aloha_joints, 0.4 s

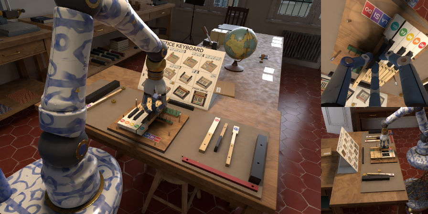R joints -10 15 -18 115 7 50 -102, 456 -34 103, 1 1 -100, -1 100 1, 15, tips 0 -12 147, 15 10 147, -14 10 146. Torso joints 495. Base. Camera -172 -371 585, 75 37 -55, 47 -88 5
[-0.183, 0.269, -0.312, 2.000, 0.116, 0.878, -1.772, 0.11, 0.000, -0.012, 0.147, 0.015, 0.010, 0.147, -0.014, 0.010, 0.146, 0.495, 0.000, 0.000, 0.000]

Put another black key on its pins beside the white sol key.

[-0.183, 0.273, -0.312, 2.002, 0.117, 0.870, -1.769, 0.00, 0.000, 0.005, 0.138, 0.010, -0.002, 0.142, -0.009, -0.001, 0.142, 0.495, 0.000, 0.000, 0.000]
